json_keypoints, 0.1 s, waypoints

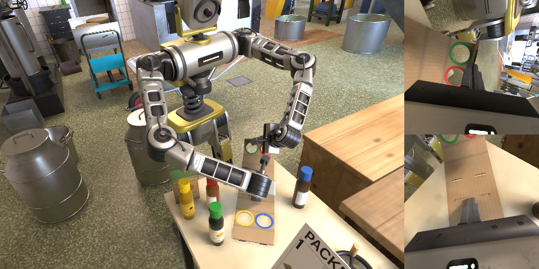R 441 -88 18, -42 50 -76, 76 65 1, 0. L 314 68 74, -74 26 -62, -43 52 74, 2. Base. Camera 819 -569 696, -66 47 -59, 62 79 -7
{"right": {"points": [490.9, -148.2, 109.3, 433.0, -94.8, 18.2, 448.2, -81.8, 18.3]}, "left": {"points": [403.5, 36.9, 147.9, 309.6, 73.8, 82.0, 319.2, 62.5, 65.7]}, "base": [0.0, 0.0, 0.000]}

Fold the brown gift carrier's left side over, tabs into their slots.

{"right": {"points": [489.8, -148.6, 104.1, 432.0, -96.2, 12.4, 447.6, -82.9, 12.4]}, "left": {"points": [399.9, 42.3, 137.2, 305.5, 79.9, 72.4, 314.2, 69.6, 57.1]}, "base": [-0.7, 0.1, 0.000]}
